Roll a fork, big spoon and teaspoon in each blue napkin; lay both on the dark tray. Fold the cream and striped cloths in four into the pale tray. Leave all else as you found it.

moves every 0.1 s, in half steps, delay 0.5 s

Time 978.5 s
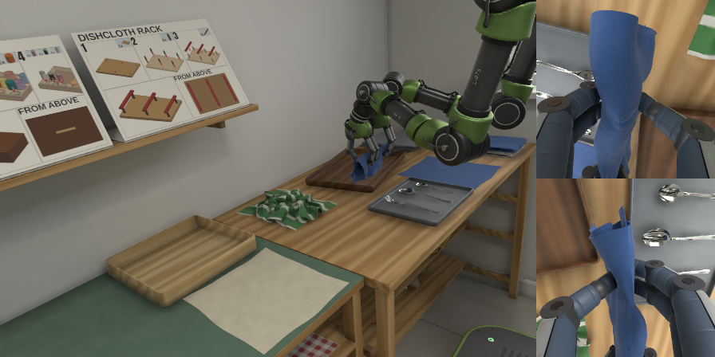C521 R584618603511599492579486440005t500487645i512509646m488510647e669585567 L563618580512599492422515561016t500516645i512485647m488482647e608584500

B502489502
B502489502
B502489501
B502490501
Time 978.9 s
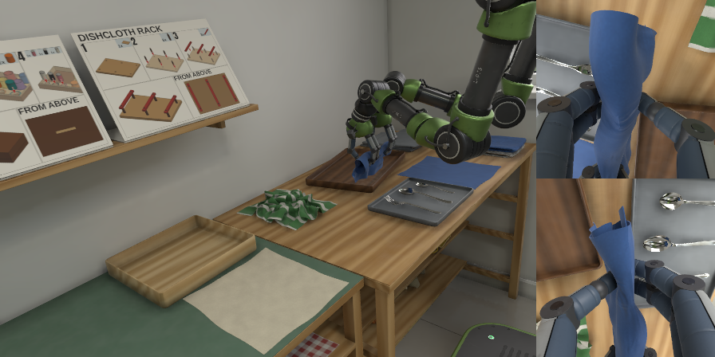C521 R586618606511599492579486440005t500487645i512509646m488510647e671585570 L564618583512599491422515560016t500516645i512485647m488482647e609584502

B502491501
B501492502
B501493501
B501494501
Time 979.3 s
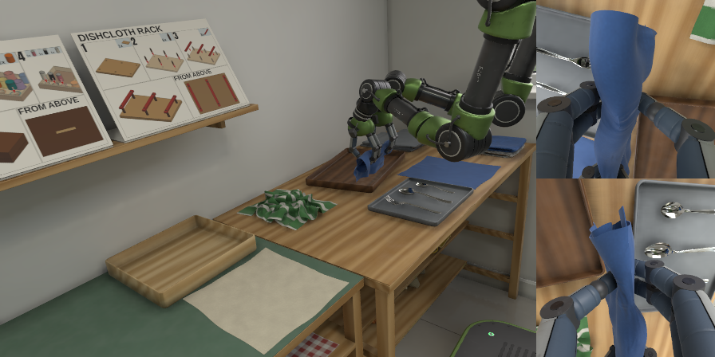C521 R587618609511599492579486440005t500487645i512509646m488510647e673585574 L566618586512599491421515560016t500516645i512485647m488482647e612584506

B501495501
B501496501
hold
hold
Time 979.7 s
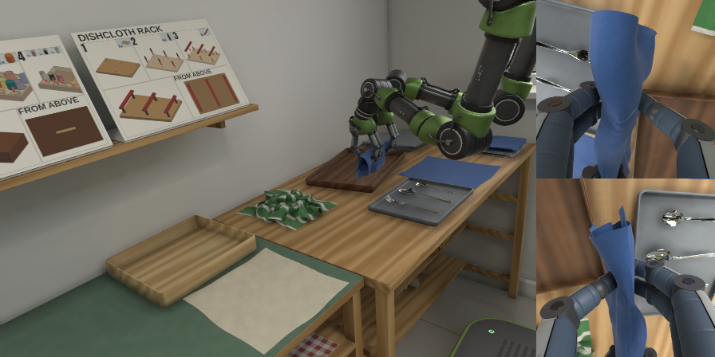C521 R589618612511599492579486441005t500487645i512509646m488510647e674585577 L568618589512599491421515560016t500516645i512485647m488482647e614584509

B500499500
B500497500
B501495501
B501494501
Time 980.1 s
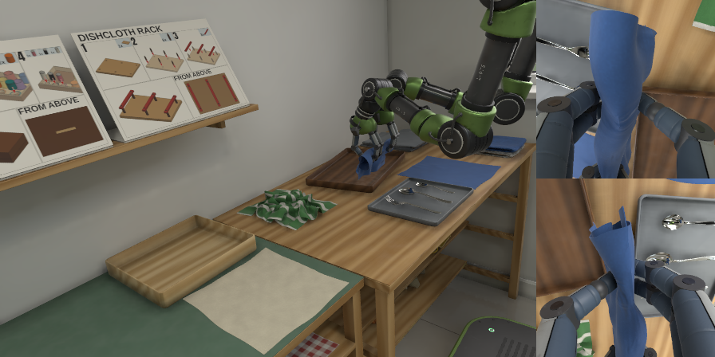C521 R590618614511599492579486441005t500487645i512509646m488510647e675585579 L569618591512599492421515559016t500516645i512485647m488482647e615584511

B501492501
B501491501
B502490502
B502490502
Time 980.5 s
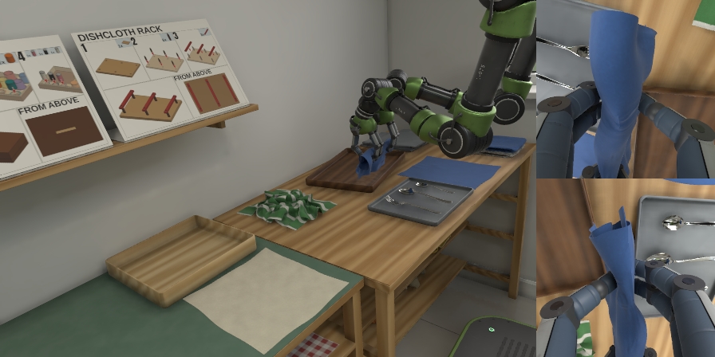C521 R590618614511599492579486441005t500487645i512509646m488510647e676585579 L569618591512599492421515559016t500516645i512485647m488482647e615584511

B502489501
B502489501
B502490501
B502490502
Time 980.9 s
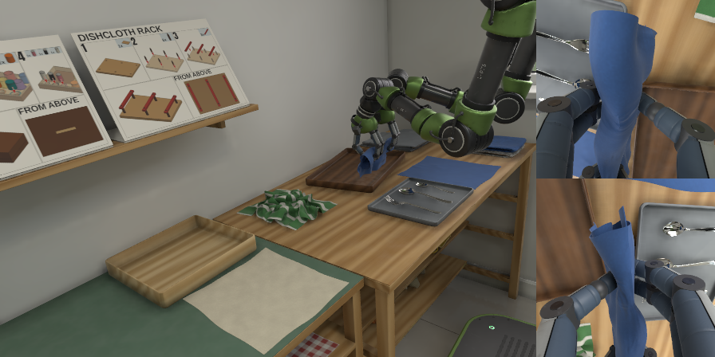C521 R591618617511599492580486441005t500487645i512509646m488510647e677585582 L571618594512599492421515559016t500516645i512485647m488482647e617584514

B502490502
B502491502
B501492501
B501493501
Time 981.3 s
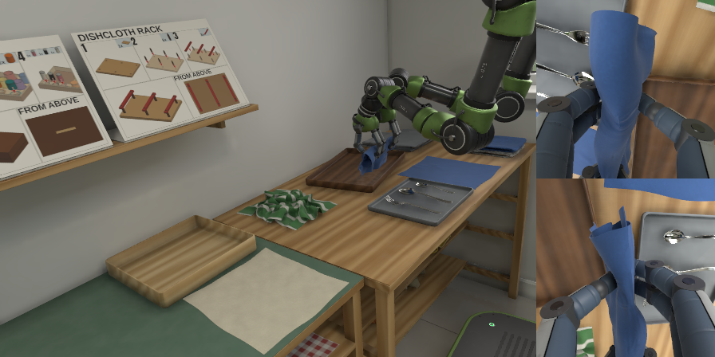C521 R593618620511599492580486441005t500487645i512509646m488510647e679585586 L573618597512599492420515559016t500516645i512485647m488482647e619584517

B501494501
B501496500
hold
hold
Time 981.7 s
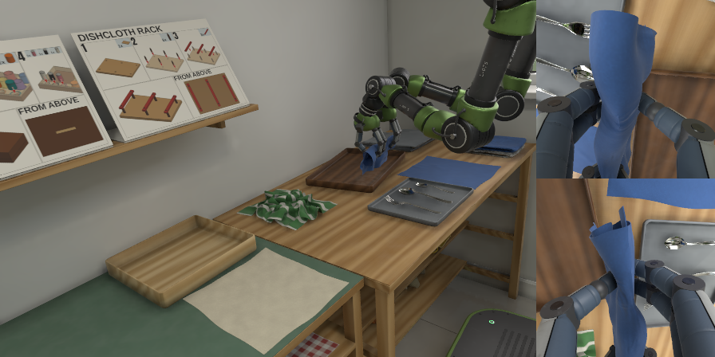C521 R595618623511599492580486442005t500487645i512509646m488510647e681585589 L574618600512599492420515558016t500516645i512485647m488482647e621584521

B500499501
B500498501
B501496501
B501494500
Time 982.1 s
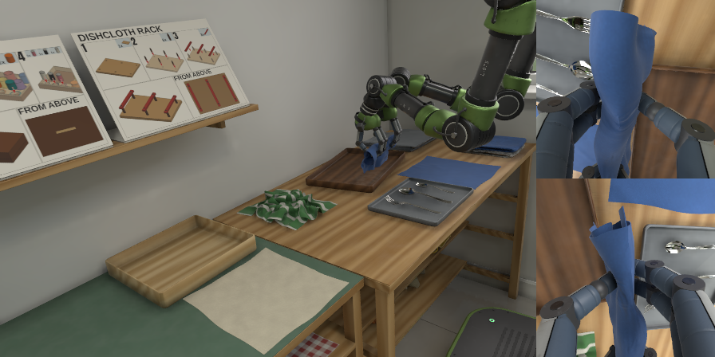C521 R596618625511599492580486442005t500487645i512509646m488510647e682585592 L575618602512599492420515558016t500516645i512485647m488482647e622584523

B501492501
B501492501
B502491502
B502490501
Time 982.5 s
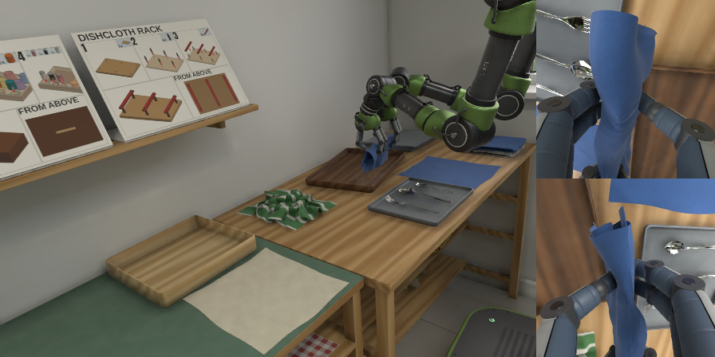C521 R596618625511599492580486442005t500487645i512509646m488510647e682585592 L575618602512599492420515558016t500516645i512485647m488482647e622584523

B502490502
B502490501
B502489502
B502489501
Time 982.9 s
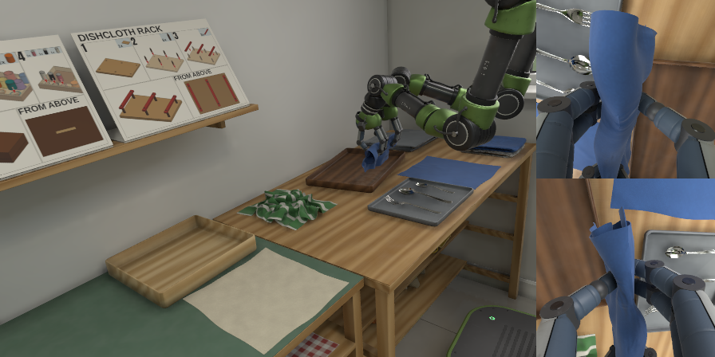C521 R597618628511599492580486442005t500487645i512509646m488510647e683585594 L577618604512599492420515558016t500516645i512485647m488482647e624584525

B502490502
B502491501
B501491501
B501492501
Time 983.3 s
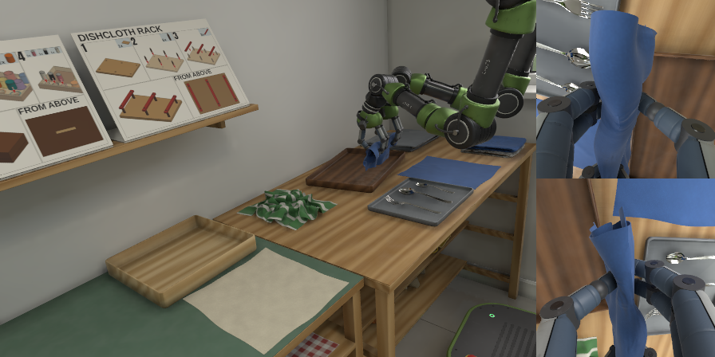C521 R599618631511599492581486443005t500487645i512509646m488510647e685585598 L578618608512599492420515558016t500516645i512485647m488482647e626584529

B501494501
B501495501
hold
B500498501
